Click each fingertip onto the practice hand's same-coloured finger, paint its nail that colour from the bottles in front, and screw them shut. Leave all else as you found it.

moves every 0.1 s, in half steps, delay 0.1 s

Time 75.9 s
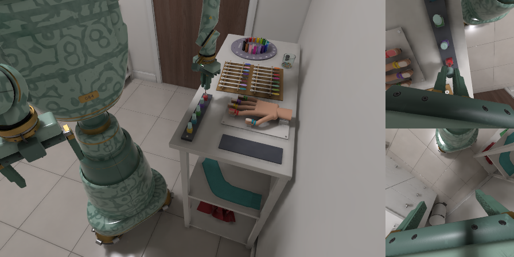C547 R418615321499600501581500559110e352543298 L509657453500600500429500571015e510544495

L501532502
L500526500
L498522501
L498518501
L500512500
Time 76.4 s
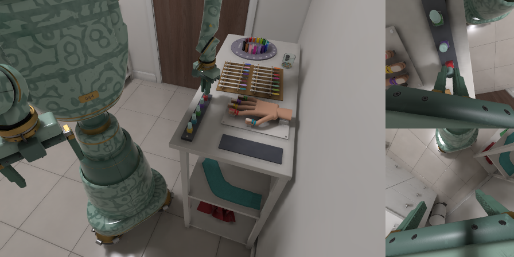C547 R418616321499600501581500559110e351543298 L509665454500600500429500571015e512550493

L500508500500508500500
L500504500500548500500
L500504500500590500500
L500506500500614500500
L500506500500618500500
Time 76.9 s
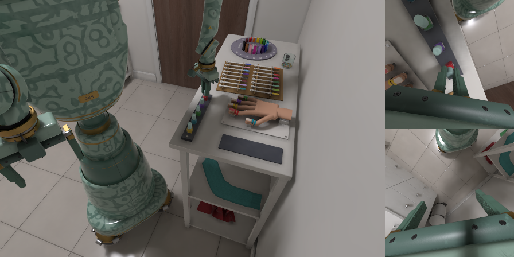C547 R418616321499600501581500559110e352543298 L509666453500600500464500593015e512550493

L500506500501620502500
L500506500501620502500
L500506500500620500500
L500506500500620500500
L500506500500620500500
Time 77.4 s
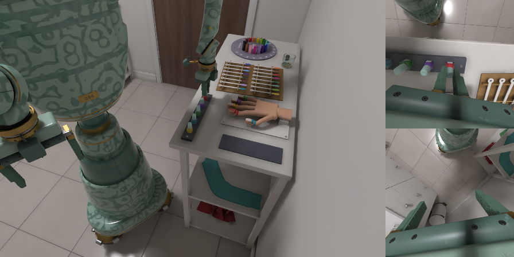C547 R418616321499600501581500559110e352543298 L509666454500600500564500577015e513550492

L499506498500620500500
L499506498500620500500
L499504498500618500500
L499504498500618500500
L499506498500620500500
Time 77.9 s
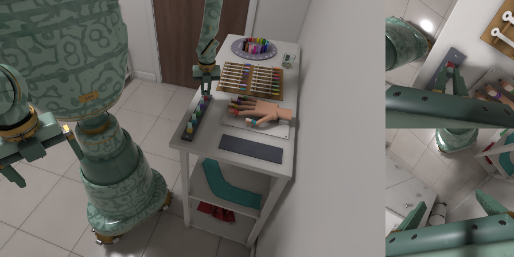C547 R418616321499600501581500559110e352543298 L509666454500600500598500481015e513550492

L499506498500620500500
L499506498501620502500
L499506498501620502500
L497506499500620500500
L497506499498620501500
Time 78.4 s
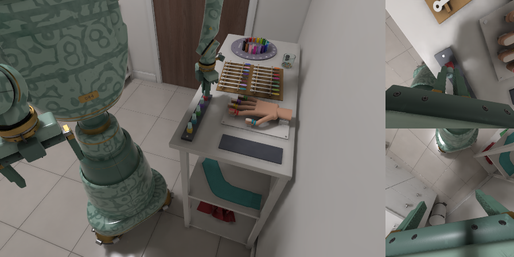C547 R418616321499600501581500559110e352543298 L509666454500600501531501405015e513550491

L497506499501620502500
L497506499501620502500
L497506499501620502500
L498506501501618502500
L498506501500618500500
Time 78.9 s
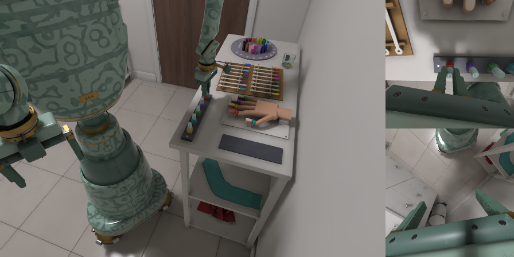C547 R418616321499600501581500559110e352543298 L509666453500600501432501427015e513550491

L498506501500620500500
L498504501501612502500
L498504501501572502500e498506505
L498504501501530502500
hold
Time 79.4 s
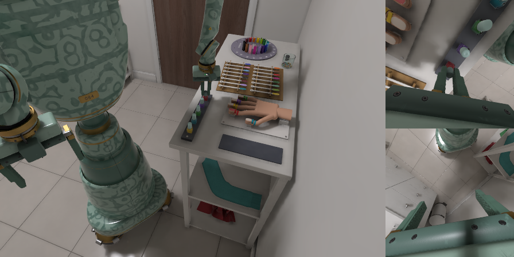C547 R418616321499600501581500559110e352543298 L509666453500600500400500502015e513550491

hold
L498504501500500500510
hold
hold
hold
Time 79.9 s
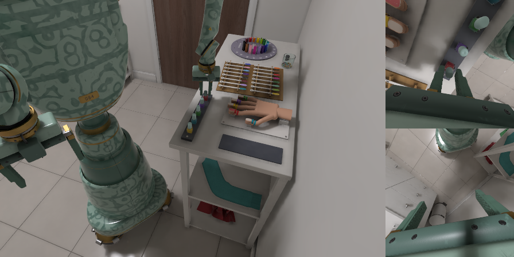C547 R418616321499600501581500559110e351543298 L509667453500600500400500503025e513550491

L500498500500492500500
L500498500500450500500
L501498502500406500500
L501498502499382498500
L500498500499376498500
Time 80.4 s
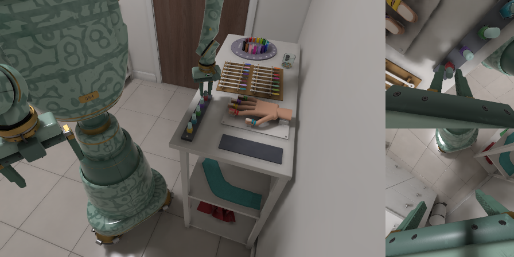C547 R418616321499600501581500559110e351543298 L509667454500600500408500460025e513550491

L500496500500376500500
L501496502500376500500
L501498502500376500500
L498500501499376498500
L497500499499376498500
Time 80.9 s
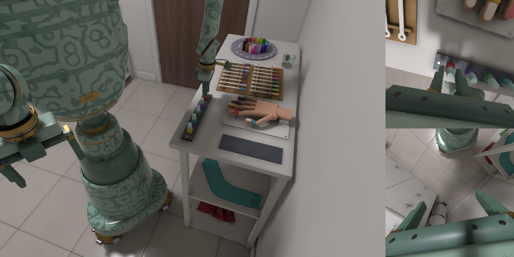C547 R418616321499600501581500559110e351543298 L509666454500600500496500400025e513550492

L497500499500378500500
L500500500500378500500
L501500502500376500500
L500500500500376500500
L500498500500376500500
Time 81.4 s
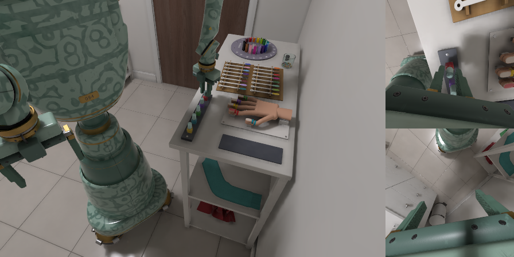C547 R418616321499600501581500559110e351543298 L509666454500600500588500452025e513550492

L500498500499376498500
L500500500499376498500
L498500501500376500500
L498500501500376500500
L500500500500376500500
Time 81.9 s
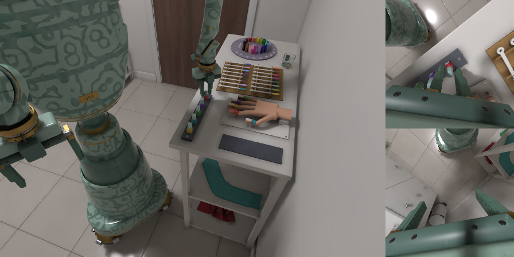C547 R418616321499600501581500559110e351543298 L509666454500600501582500558025e513550492

L500500500499378498500
L500498500499378498500
L498498501498384501500
L498500501498424501500
L500500500500470500482
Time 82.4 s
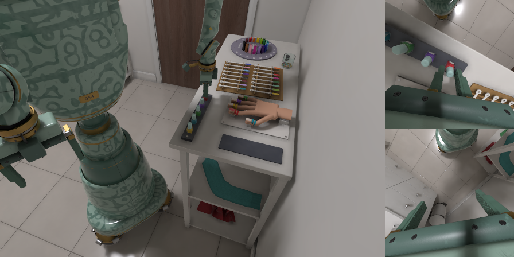C547 R418616321499600501581500559110e351543298 L509666454500600500490500599025e513550492

hold
hold
hold
L498500501500510500500
L498500501500550500500
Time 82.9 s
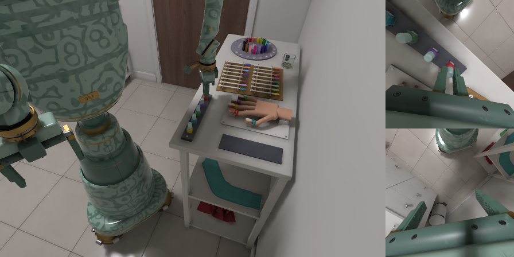C547 R418616321499600501581500559110e351543298 L509666454500600500485500599015e513550492

L500500500500594500500
L498500501500618500500
L498500501500624500500e498504505
L498500501501624502500
L500500500501624502500
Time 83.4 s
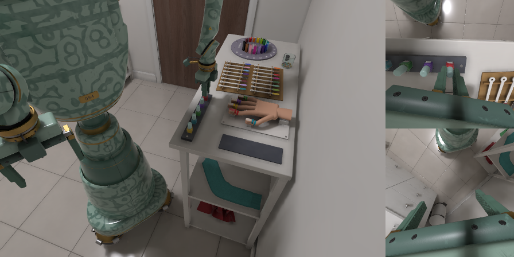C547 R418616321499600501581500559110e352543298 L509666454500600500568500574015e512550492

L498500501500624500500
L498500501500624500500
L498500501502622499500
L498500501502622499500
L500500500500624500500
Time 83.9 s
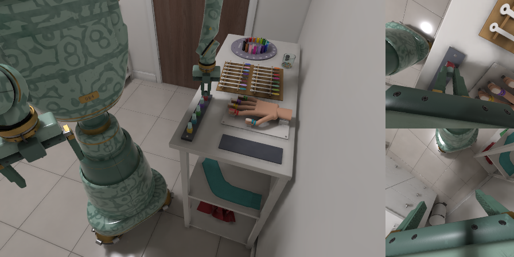C547 R418616321499600501581500559110e351543298 L509667454500600500596500472015e513550492

L501500502501624502500
L501500502501624502500
L501500502502624499500
L501500502502624499500
L501500502500624500500
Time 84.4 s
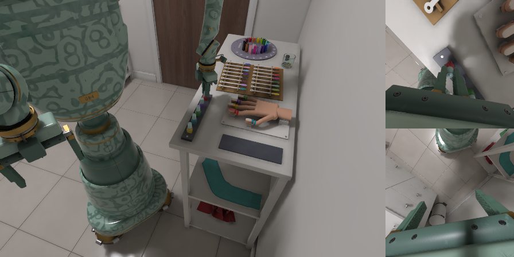C547 R418616321499600501581500559110e351543298 L509667454500600500518500402015e513550492

L500500500500624500500
L500500500500624500500
L500502500502624499500
L500502500500626500500
L498502501500628500500
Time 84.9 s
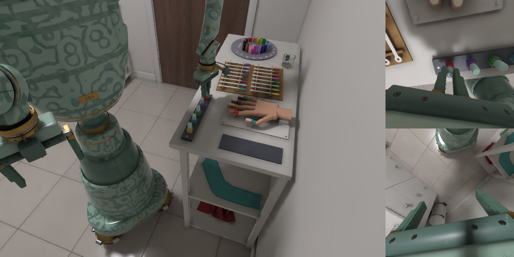C547 R418616321499600501581500559110e352543298 L509667454500600500421500439016e513550491

L500502500500620500500
L500502500500578500500
L500502500500536500500
hold
hold
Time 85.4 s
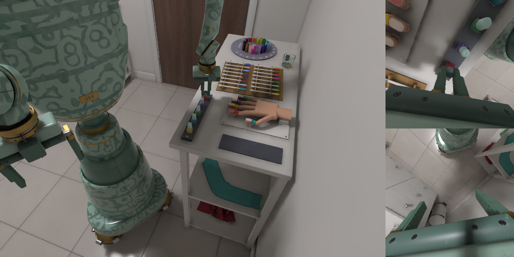C547 R418616321499600501581500559110e351543298 L509667453500600500400500502015e514550491

L500500500500502500510
hold
hold
L498500501
L498496501
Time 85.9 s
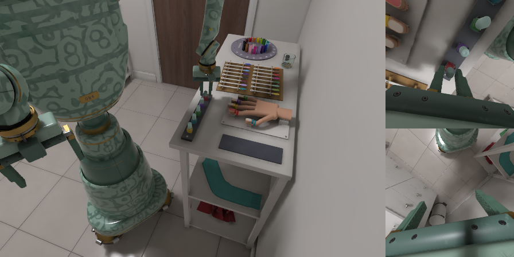C547 R418616321499600501581500559110e351543298 L509667453500600500400500503025e514550491

L498480501
L498464496500502500503
L490462471500510500500
L482472446500520500500
L479486441500522500500
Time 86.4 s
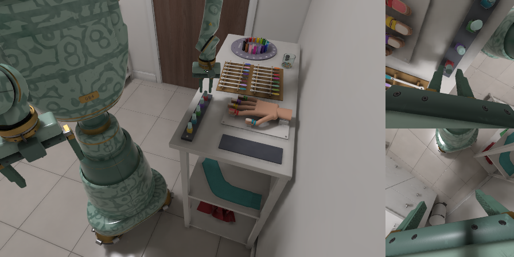C547 R418615321499600500581500559110e351543298 L508661450500600500400500508028e514547491

L484498450500518500500
L490502471500510500500
L495500489500504500500
hold
hold
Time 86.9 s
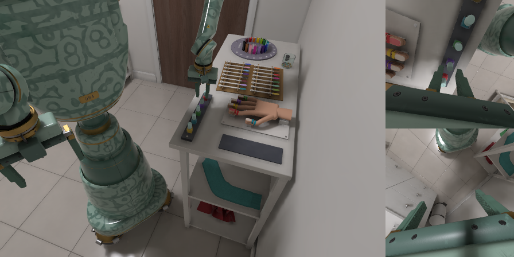C547 R418616321499600501581500559110e352543298 L505660441500600500402500519028e514552490

L499514503
L499528503
L498534501
L498530501
L498518501
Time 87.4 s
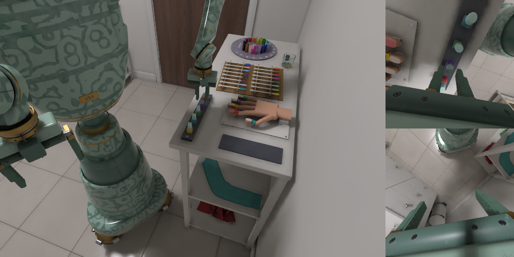C547 R418616321499600501581500559110e351543298 L505665441500600500402500519028e514558489

L500506500500500500479
hold
hold
hold
L500500500500492500500
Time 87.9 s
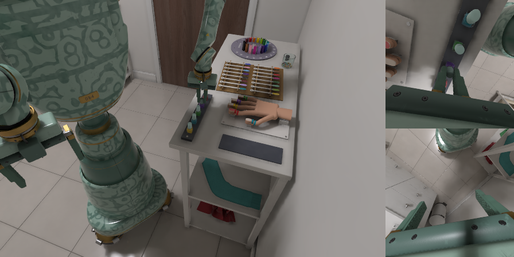C547 R418616321499600501581500559110e351543298 L505667441500600500402500519015e514558489

L500500500500454500500
L500500500499410498500
L500498500499386498500
L500500500499380498500
L500500500499380498500
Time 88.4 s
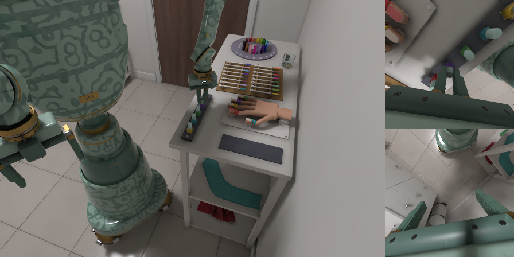C547 R418616321499600501581500559110e351543298 L505667441500600500410500457015e514558489

L500500500500382500500
L501500502500382500500
L501500502500382500500
L501500502499382498500
L501500502502380499500
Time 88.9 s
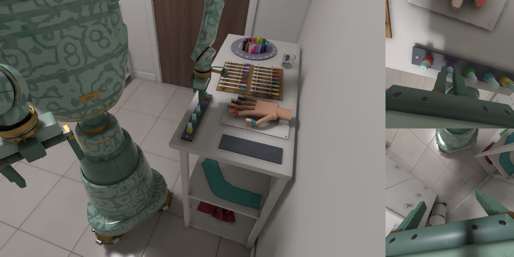C547 R418616321499600501581500559110e351543298 L505667441500600500494500400015e514558489

L499498503502380499500
L499498503500382500500
L499500503500382500500
L499500503500382500500
L498500501500380500500
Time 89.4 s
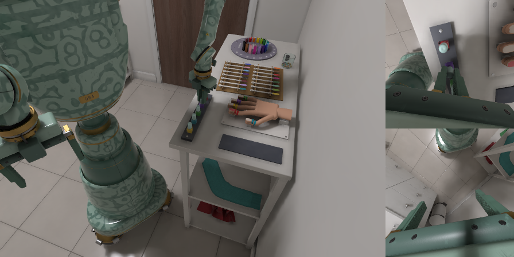C547 R418616321499600501581500559110e351543298 L505667441500600500585500447015e514558489

L498500501501380502500
L498500501501382502500
L498498501500382500500
L498498501500382500500
L498500501498380501500
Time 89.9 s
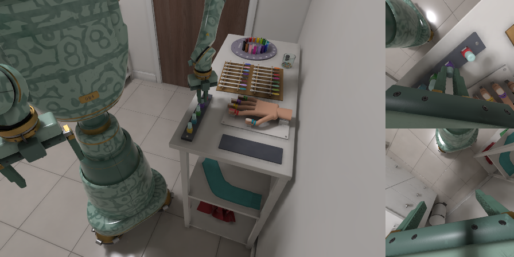C547 R418616321499600501581500559110e352543298 L505666441501600500587499549015e514558489

L498500501498380501500
L498498501498382501500
L498498501500382500500
L497498499500382500500
L497500499498380501500
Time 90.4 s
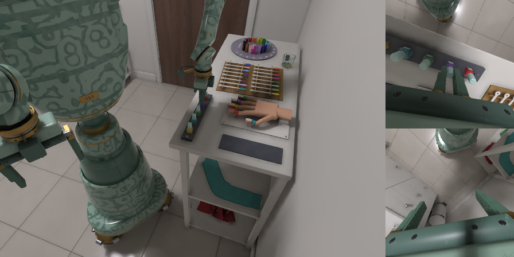C547 R418616321499600501581500559110e351543298 L505666442500600501499499600015e514558489

L498500501498388501500
L498500501500428500500
L500500500500472500510
hold
hold
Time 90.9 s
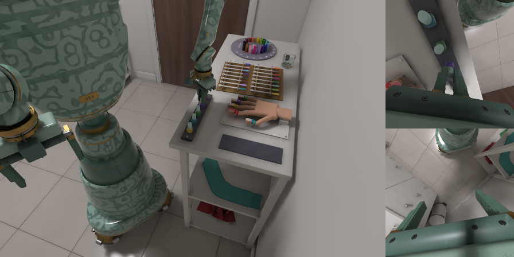C547 R418616321499600501581500559110e351543298 L505666441500600500439500579025e514558489

hold
hold
hold
L500498500500548500500
L500498500500598500500
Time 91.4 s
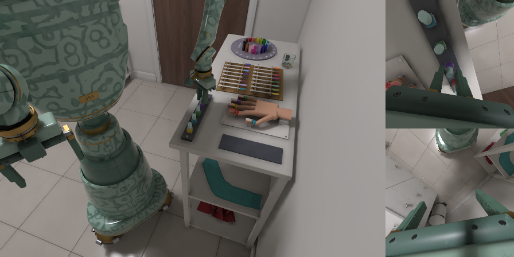C547 R418616321499600501581500559110e351543298 L505666441500600500442500581025e514558490

L500498500500620500500
L500500500500620500500
L500500500500622500500
L500500500500622500500
L500498500502620499500
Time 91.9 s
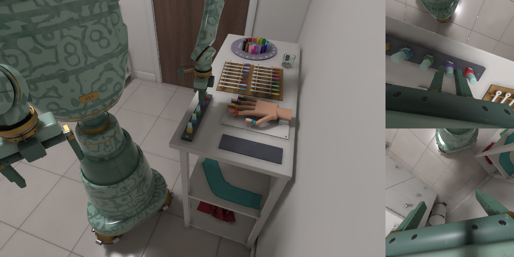C547 R418616321499600501581500559110e351543298 L505666441500600500543500590025e514558490

L500498500502620499500
L498500501501622502500
L498500501501622502500
L500500500500620500500
L500500500500620500500
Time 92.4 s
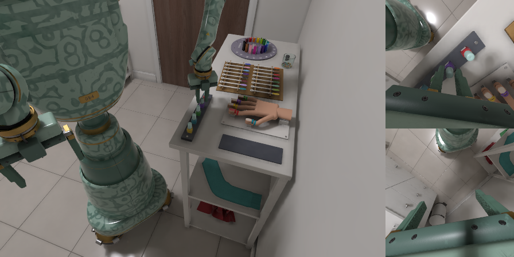C547 R418616321499600501581500559110e351543298 L505666441500600500600500504025e514558490

L500500500500622500500
L498498501500622500500
L498498501500620500500
L500500500502620499500
L500500500502622499500
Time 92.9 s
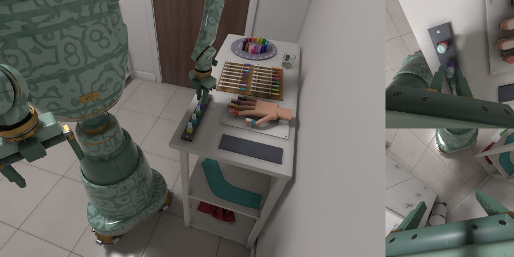C547 R418616321499600501581500559110e351543298 L505666441500600500550500413025e514558490

L500500500500622500500
L500498500500622500500
L501498502500612500500
L500498500500572500500
L500500500500528500482
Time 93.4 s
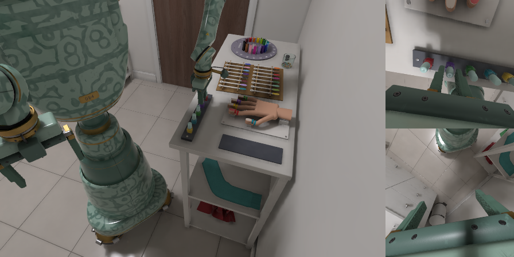C547 R418616321499600501581500559110e351543298 L505666441500600500451500413025e514558490

hold
hold
hold
L498500501500492500500
L498500501500452500500
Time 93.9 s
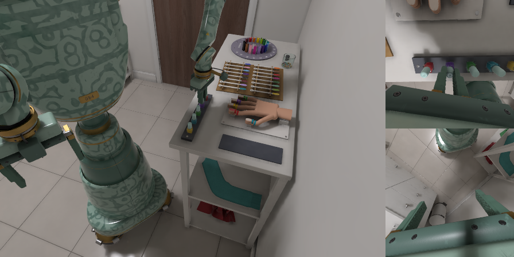C547 R418616321499600501581500559110e351543298 L505666441500600500447500415015e514558490

L498500501500408500500
L500500500500384500500
L500500500498380501500
L500500500498378501500
L500500500500378500500
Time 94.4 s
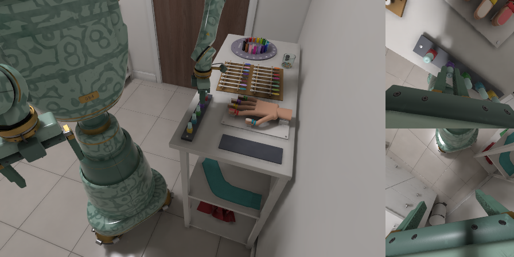C547 R418616321499600501581500559110e351543298 L505666441500600500530500405015e514558490

L500500500500380500500
L500500500499380498500
L500500500499378498500
L500500500500378500500
L500500500500378500500
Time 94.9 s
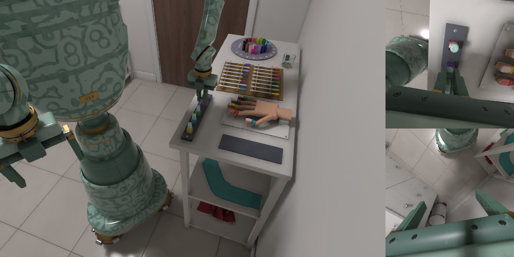C547 R418616321499600501581500559110e351543298 L505666441500600500598500483015e514558490

L500500500500380500500
L500500500499380498500
L500500500499378498500
L500498500500378500500
L500498500500380500500
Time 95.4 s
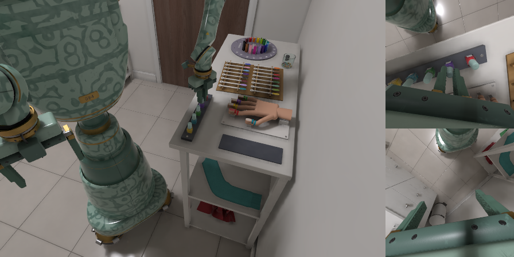C547 R418616321499600501581500559110e351543298 L505666441500600500561500579015e514558490

L500498500500380500500
L500498500499378498500
L501498502499378498500
L499496503499386498500
L498490501500428500500
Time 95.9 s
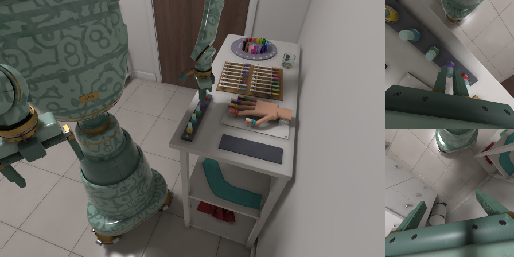C547 R418616321499600501581500559110e351543298 L505665441500600500458500591015e514557490

L499482498500472500500
L500472500
L498466501
Re500498500 L500464500e498468505
L500468500
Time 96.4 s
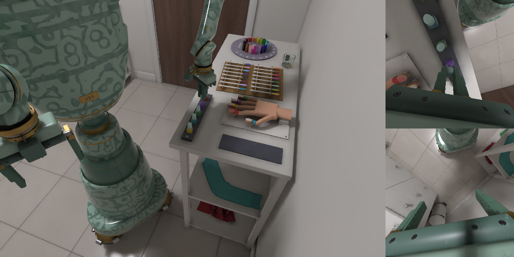C547 R418616321499600501581500559110e352543298 L505659441500600500440500580015e514550490

L500480500
hold
L500498500
L504498500
L521492503
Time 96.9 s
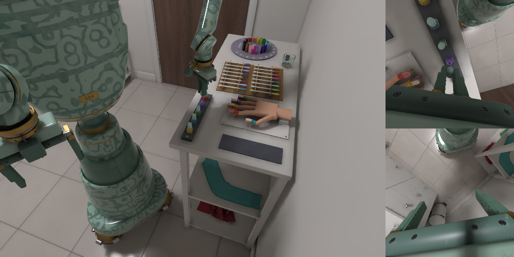C547 R418616321499600501581500559110e352543298 L505656441500600500440500580015e514548490

L545488504
L576492509
L600498512
L614500512
L612502513
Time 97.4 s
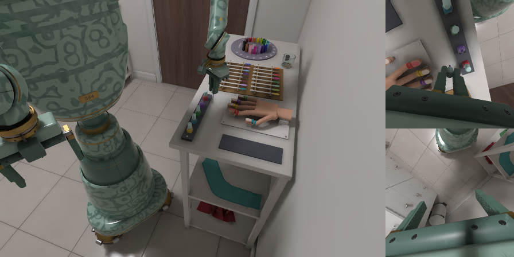C547 R418616321499600501581500559110e351543298 L522654443500600500440500580015e514545490

L593502512
L569500508
L538500505
hold
hold
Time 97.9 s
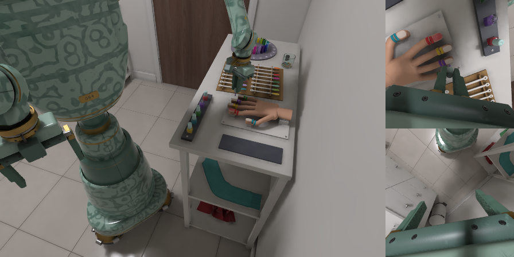C547 R418616321499600501581500559110e351543298 L541655445500600500440500580015e514549489

hold
hold
L503508496
L507518492
L506520495
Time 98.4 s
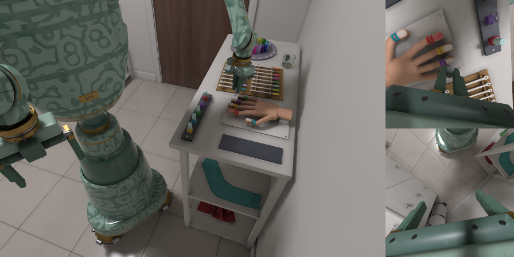C547 R418616321499600501581500559110e352543298 L541656445500600500440500580015e515551489

L504516498
hold
L498502501
L490502503
L480502505
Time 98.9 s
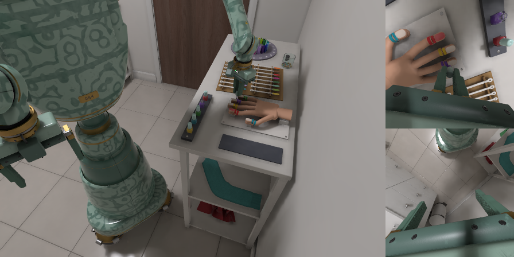C547 R418616321499600501581500559110e352543298 L542658444501600500440500580015e515553489

L475502508
L473502509
L479504504
L489502496
L493502495
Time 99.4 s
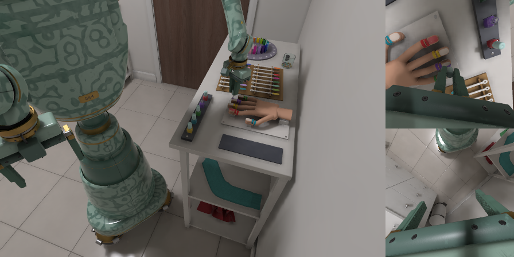C547 R418616321499600501581500559110e352543298 L538658445501600500440501580015e515551489

L495502494
L501502493
L507502492
L513502491
L518504491
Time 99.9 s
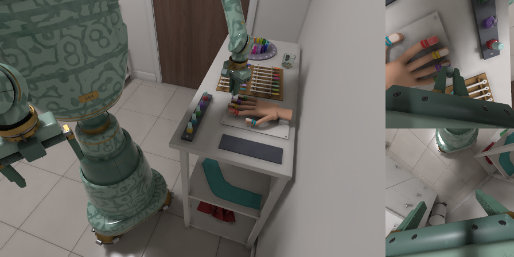C547 R418615321499600500581500559110e352543298 L538658445500600501440499580015e515552489

L519504493
L519504493
L512504492
L502504490
L491504496
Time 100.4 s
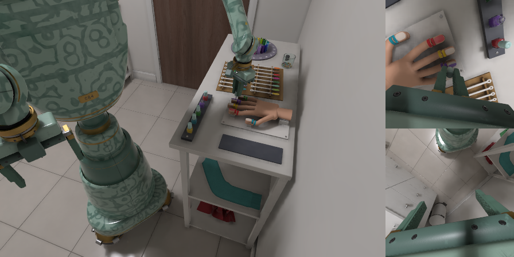C547 R418616321499600501581500559110e352543298 L541658443500600501440499580015e515554489

L482504500
L476504505
L473504509
L479502508
hold
